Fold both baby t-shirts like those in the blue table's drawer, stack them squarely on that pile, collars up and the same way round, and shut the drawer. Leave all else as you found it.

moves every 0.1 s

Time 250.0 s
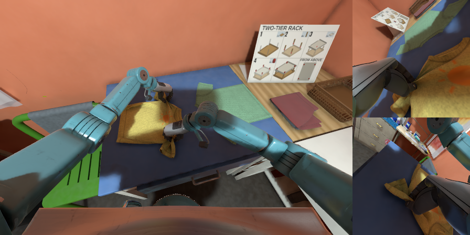C554 R497629312497600501401497513001t514541622i516557624m504556624e584590277 L487628370501600500414501449001t514459622i517443624m504443624e438577294 E500555

Lt505473486
hold
Rt502527487m500490496
hold
Rt502528486
Ri495480491m501489495
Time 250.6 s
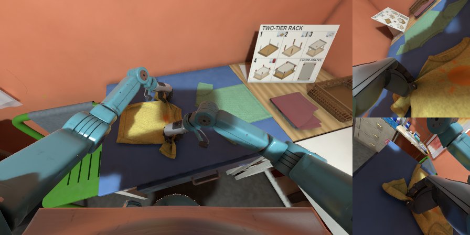C554 R497628312497600501401497513000t516541622i525555624m504557625e584590277 L487628370501600500414501449000t514459622i517443625m504443624e438577294 E500555

hold
hold
Rt505528486i497480490m500489495
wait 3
Ri496480490m500488495
hold
hold
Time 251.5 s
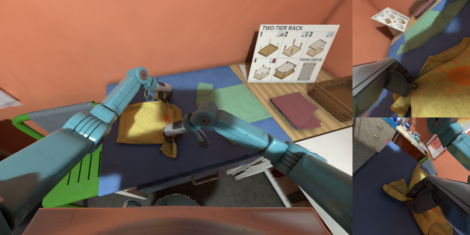C554 R496628312497600501401497513000t515542622i523555625m504556625e584590277 L487628370501600500414501449000t514459622i517443625m504443623e438577294 E500555

R501494500i496479490 L500494500
R501487500 L500486500
R500482500t505529485 L500482500i503521490
R500482500 L500481500t505472486m501509496
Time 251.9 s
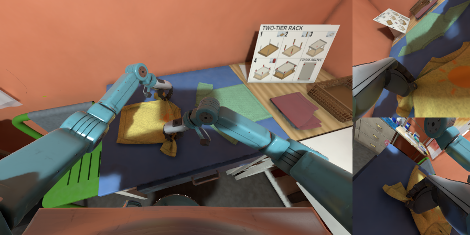C554 R497623312497600501401497513000t514541623i523555625m504556625e585589278 L486623370501600500414501449000t515459622i519443625m504444623e436577295 E500555

R500482500 L500482500
R500483500 L500483501i500522490
R500490500m501488494 L500489500
Lm500509496
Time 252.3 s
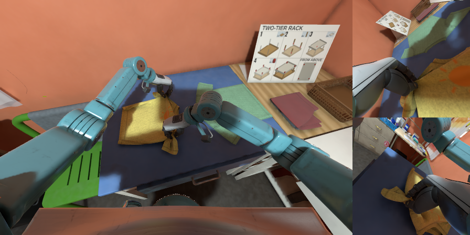C554 R497618312497600501401497513000t514541623i523555625m504556625e585587280 L487617370501600501414501449000t517459623i522444625m505444624e435576295 E500555

R499499500 L500500500
Lt502471485m500509496
R500500500
hold
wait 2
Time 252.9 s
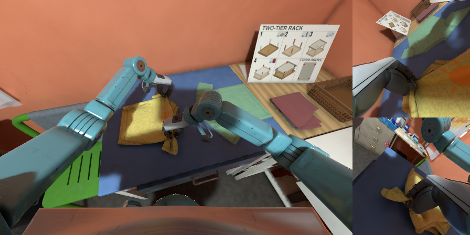C554 R497618312497600501401497513000t514541623i523555625m504556625e585587280 L486617370501600500414501449000t517459623i523444625m505445624e435576295 E500555

Li497522490
hold
hold
Lt504470485m500509496
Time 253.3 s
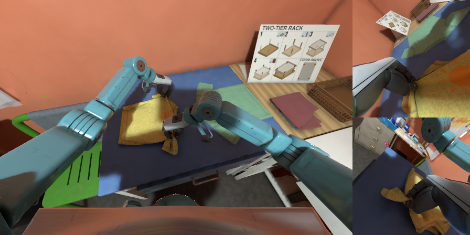C554 R497618312497600501401497513000t514541623i523555625m504556625e585587280 L487618370501600500414501449000t515459623i520444625m504445623e435576295 E500555

hold
Li500523489
hold
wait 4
R502488497501498499500 L500488496502501502500
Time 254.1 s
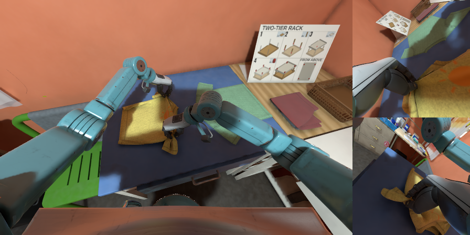C554 R497617312497600501401497513000t514541623i523555625m504556625e585587280 L486617370501600500414501449000t515459623i520444625m503446624e435576295 E500555

R505477495502496499500 L501477492504503503500
R506471494503496499500 L501471490505504503500t504469484m501509496
R506472493503496498500 L501472490505504503500
R506472493503496498500 L501472491505503503500
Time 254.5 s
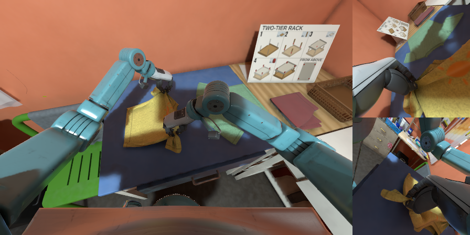C554 R499606309499600505400499507000t514541623i523555625m504556625e586583283 L487606366496600508411501454000t515459623i520444625m503446624e431576295 E500555

R506472494502496499500 L501472491505504503500i500524489
R506471494502496499500 L501472491505504503500
R506471494503495499500 L502471491505504503500
R508470497504495500500 L505470495505504502500m501510495
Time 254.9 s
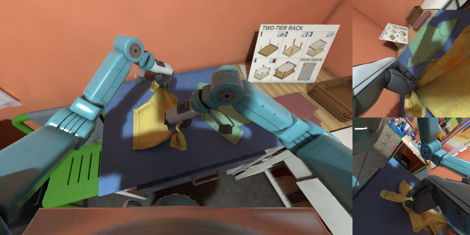C554 R502594307499600509400499500000t515541623i523555625m504556625e587577287 L487594363493598516409500459000t515459623i520444626m503446624e429574295 E500555

R510468500505495502500 L508468499505504500500
R511467502505495503500 L510467502505504499500e499483510
R511467502505495504500 L510467502505503499500e495478511
R511468502506496503500 L509467502505503499500e497478510
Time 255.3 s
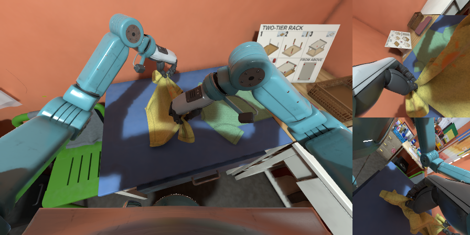C554 R506580308494598517400495493000t515541623i523555625m504556625e591571289 L491580364495597524407504463000t515459623i520444626m503447624e428568299 E500555

R511467502506496503500 L510467502506504499500
R511467502506495503500 L511467502506504499500
R511469502505495503500 L510468502505504499500
R510474502504495503500 L509473502504503499500
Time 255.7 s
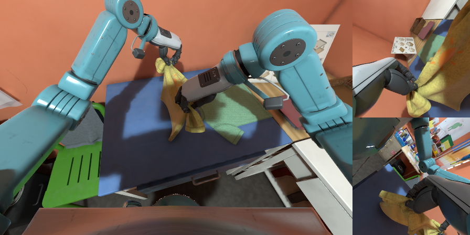C554 R510567309488596524401492486000t515541623i523555625m504556625e594565291 L495567365498595531405508469000t516459623i520444626m503447624e430561302 E500555

R509479502503496503500 L509479502504503499500
R509482502503496502500 L508482502503503499500
R509482502503496502500 L508483502503503499500
R509482502502496502500 L508482502503502499500
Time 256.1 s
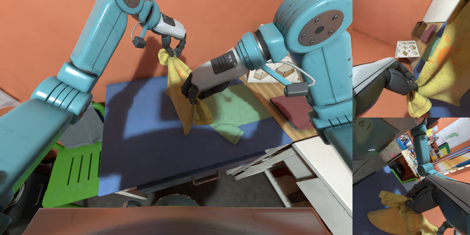C554 R514559310483595528403489480000t515541623i523555625m504556625e597561291 L499559366500593536404511473000t516459623i520444626m503447624e432556304 E500555

R509482502502496502500 L509482502503502499500
R509482502503496502500 L509482502503502499500
R509484502503496502500 L508484502503502499500
R506490501 L505489501
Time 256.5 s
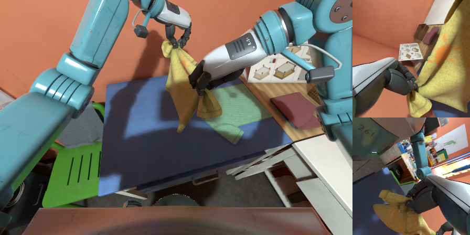C554 R518552311479593530404487474000t515542622i523555625m504556625e599558292 L503552367503592539404513476000t516459623i520444626m503447624e435552305 E500555

R502496501
hold
hold
hold
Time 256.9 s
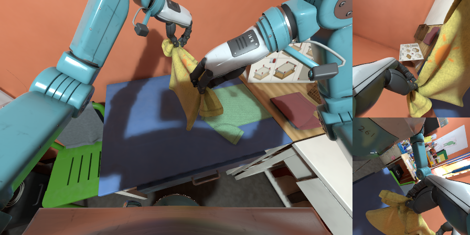C554 R518551311479593530404487474000t515542622i523555625m504556625e599558292 L503551367503592539404513476000t516459623i520444626m503447624e436551306 E500555

hold
hold
hold
hold
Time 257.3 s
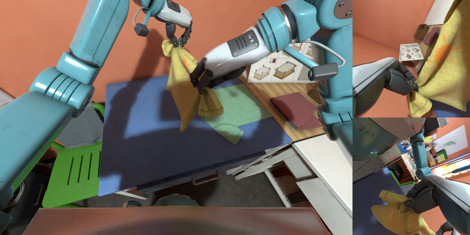C554 R518551311479593530404487474000t515542622i523555625m504556625e599558292 L503551367503592539404513476000t516459623i520444626m503447624e436551306 E500555

hold
hold
hold
hold
